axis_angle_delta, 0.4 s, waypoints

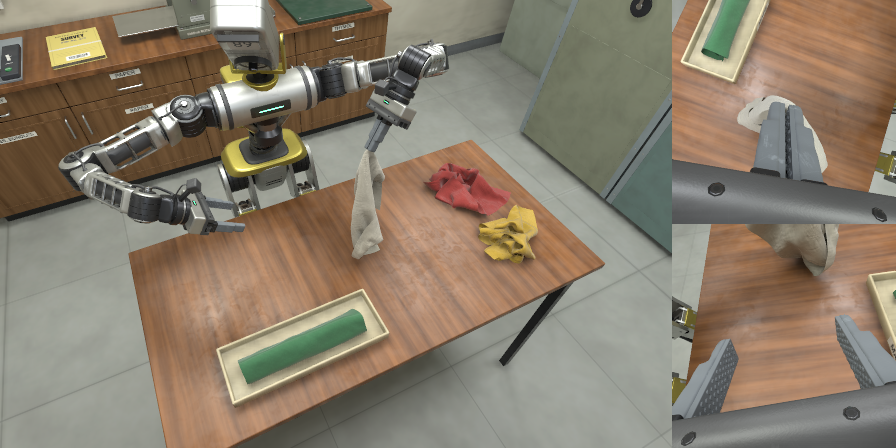R 386 -203 1065, -1 83 -55, 100 6 7, 79. L 422 153 1191, 18 -56 -81, -98 -17 -9, 2. Base. Camera 1115 -266 1845, -59 28 -76, 42 91 1

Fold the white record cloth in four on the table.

right position: -1.6 -0.9 1.4; rotation: 0.86 0.42 -0.30 7.8
left position: -4.1 -1.8 8.0; rotation: -0.94 -0.20 -0.28 11.6; gripper: 0.0
base: 0.0 0.0 0.0
